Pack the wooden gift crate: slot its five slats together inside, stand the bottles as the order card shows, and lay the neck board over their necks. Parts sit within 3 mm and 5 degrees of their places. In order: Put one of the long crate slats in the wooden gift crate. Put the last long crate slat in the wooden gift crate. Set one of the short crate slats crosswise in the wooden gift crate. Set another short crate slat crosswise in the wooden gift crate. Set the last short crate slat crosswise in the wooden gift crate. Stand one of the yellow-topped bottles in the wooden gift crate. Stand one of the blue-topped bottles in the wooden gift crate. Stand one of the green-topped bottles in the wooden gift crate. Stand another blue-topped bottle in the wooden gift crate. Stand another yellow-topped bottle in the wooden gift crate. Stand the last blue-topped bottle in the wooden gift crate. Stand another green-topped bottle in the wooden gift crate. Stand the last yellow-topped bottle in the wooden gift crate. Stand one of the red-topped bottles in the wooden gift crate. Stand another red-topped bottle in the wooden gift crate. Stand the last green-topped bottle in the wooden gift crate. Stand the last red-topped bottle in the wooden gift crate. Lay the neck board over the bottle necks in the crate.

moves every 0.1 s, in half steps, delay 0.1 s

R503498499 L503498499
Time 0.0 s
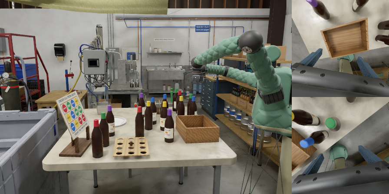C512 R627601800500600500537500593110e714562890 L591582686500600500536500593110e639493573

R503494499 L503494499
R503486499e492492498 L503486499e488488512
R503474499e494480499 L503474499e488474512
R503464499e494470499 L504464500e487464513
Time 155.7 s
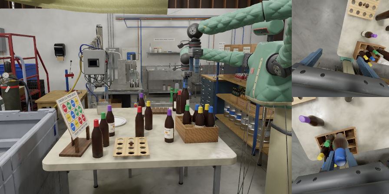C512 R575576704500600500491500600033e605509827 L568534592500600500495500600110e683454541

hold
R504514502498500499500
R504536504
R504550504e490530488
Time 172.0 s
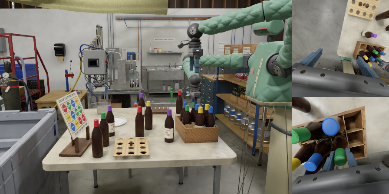C512 R593616706501600500491500600033e604531829 L568535592500600500495500600110e683455541

hold
hold
hold
R504492502
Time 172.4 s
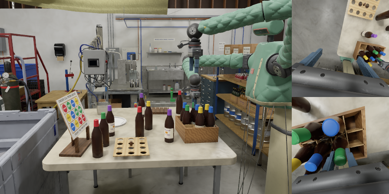C512 R593616706501600500491500600033e604531829 L567535592500600500495500600110e683455541

R503492504500500500500
hold
hold
R504492502
R504496502500500500515
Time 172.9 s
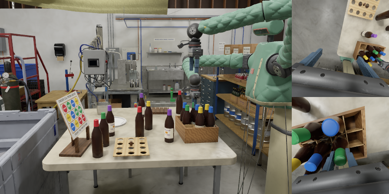C512 R593616706501600500491500600033e604531829 L567534592500600500495500600110e683455541

hold
hold
hold
hold
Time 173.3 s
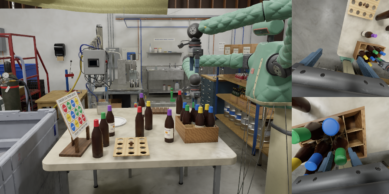C512 R593616706501600500491500600048e604530829 L568534592500600500495500600110e683455541

R501486503499500502500
R504466502
R504432502
R501406503500500500507
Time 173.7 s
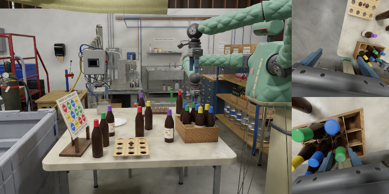C512 R593606706500600500491500600048e604527830 L567535592500600500495500600110e683455541

R487412507
R470438512e504468502
R436468522
R404490531
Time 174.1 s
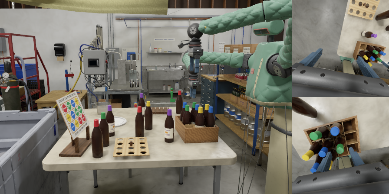C512 R586595708500600500491500600055e606519832 L568534592500600500495500600110e683455541

R384498536
R378500538e495508493
R377498537e490504484
R377496537
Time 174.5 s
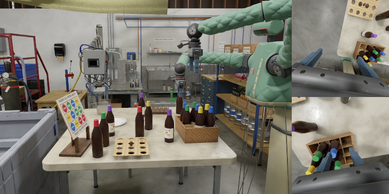C512 R555595717501600500491501600055e606520832 L567535592500600500495500600110e683455541

R378500535
R380506534
R379514536e474522454
R376518539e474518449
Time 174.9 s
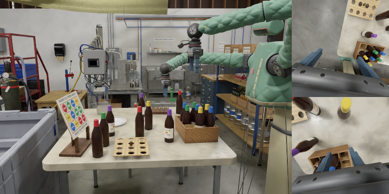C512 R531597723501600500491500600055e603523827 L568534592500600500495500600110e683455541

R381520537
R392520533
R419516524
R450508515
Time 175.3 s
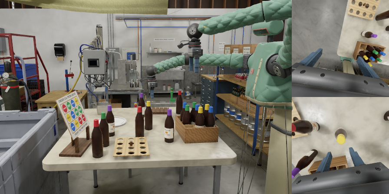C512 R508601730502600500491501600055e599526818 L567535592500600500495500600110e683455541

R475500510
R496496504501500503500
hold
hold
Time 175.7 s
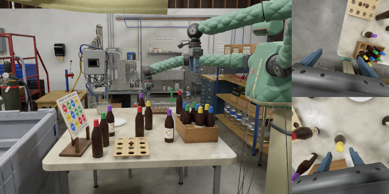C512 R504601731501600500491500600055e598527817 L568534592500600500495500600110e684455541

R502524501
R502550501
R504562502
R504556502
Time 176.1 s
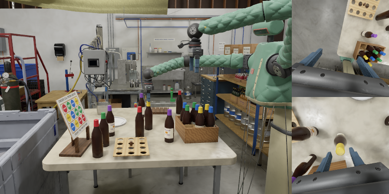C512 R504612731501600500491500600055e598532815 L567535592500600500495500600110e683455541

R504548502
R504530502
R505514503
R505504503499500502500
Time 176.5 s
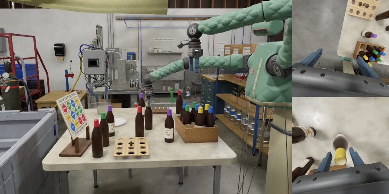C512 R505619730500600500491500600055e598536815 L568534592500600500495500600110e684455541

R503498504
R501496503500500500460
R501498503500500500460
R504498502500500500460
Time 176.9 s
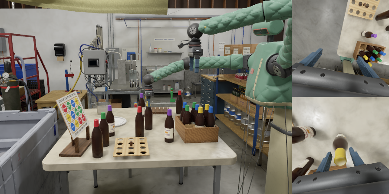C512 R504619731500600500491500600054e598536815 L568534592500600500495500600110e683455541

R504498502
R504496502500500500467
hold
hold
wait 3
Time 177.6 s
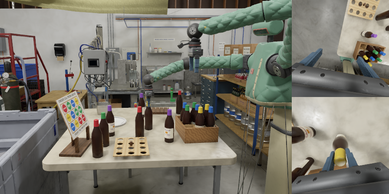C512 R505619731500600500491500600033e598536815 L568534592500600500495500600110e684455541

hold
hold
R503496504
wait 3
R505478503
R505456503
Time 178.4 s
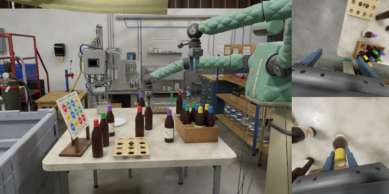C512 R505617731500600500491500600033e598535815 L567535592500600500495500600110e684455541

R509420500e495468488
R518388500e497452496 Le473502509
R530372499e500450500
R539372497e504450504
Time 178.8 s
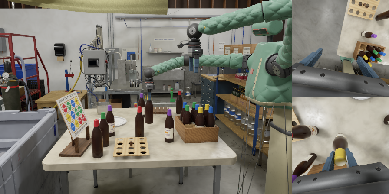C512 R508598730500600500491500600033e599525819 L567534592500600500495500600110e684455540

R551382496e508458511
R561394494e511460514
R574424494e513472520
R587454492e516484526
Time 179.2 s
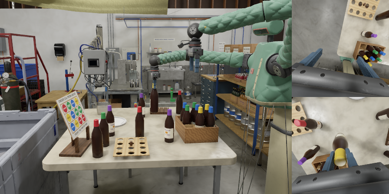C512 R521578729500600500491500600033e604514827 L568534592500600500495500600110e684455541

R599478493e517492529
R610486490e517496529
R613492489e514502525
R613492489e514504525
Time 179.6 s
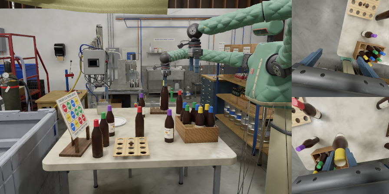C512 R543576726500600500491500600033e609512836 L568534592500600500495500600110e684455541

R606494490e510502516
R593494493e510502516
R577494494e506500510
R565494494
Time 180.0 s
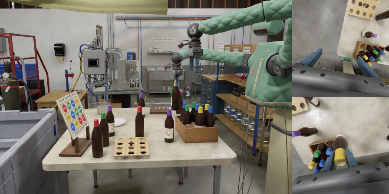C512 R565576724500600500491500600033e613511841 L568534592500600500495500600110e683455541

R549492495
R539494497499500502500
R530494499
R521494502
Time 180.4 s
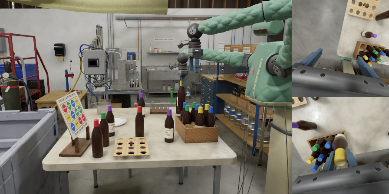C512 R572576723499600500491500600033e614511843 L567535592500600500495500600110e683455541

R511492501
hold
hold
hold
hold
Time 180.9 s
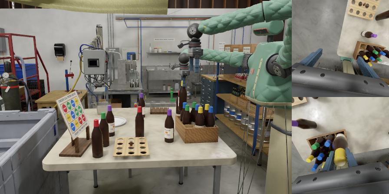C512 R573576723499600500491500600033e614511843 L567535592500600500495500600110e683455541

R503516504
R503538504
R503550504e487532489
R503550504e489524490
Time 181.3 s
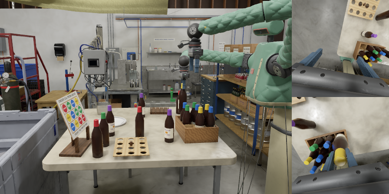C512 R573586723499600500491500600033e614515843 L568534592500600500495500600110e683455541

R503544504e488526488
R503534504e491526491
R504540502e490524488
R505556503e487536485
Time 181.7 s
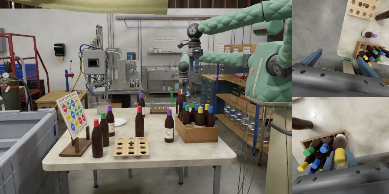C512 R573597723499600500491500600033e613520843 L568535592500600500495500600110e683456541

R504568502e485542481
R503576504e487540485
R503566504
R503540504
